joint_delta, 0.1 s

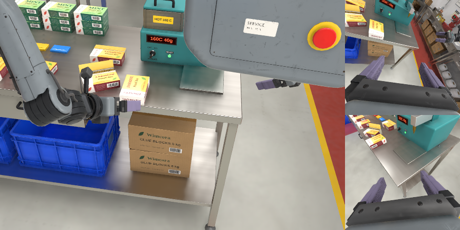R joints 41 44 -85 92 -10 -3 -137, 486 -72 192, 40 69 -60, 90 -43 9, 94. L joints -30 82 -81 116 69 11 -115, 137 358 246, 79 -34 -51, -20 -93 32, 94. Torso joints 743. Base. Camera -606 82 881, 75 13 -65, 21 -98 5

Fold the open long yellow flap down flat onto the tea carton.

R499501500501500500500500 L499499499500500500500500 B555512492
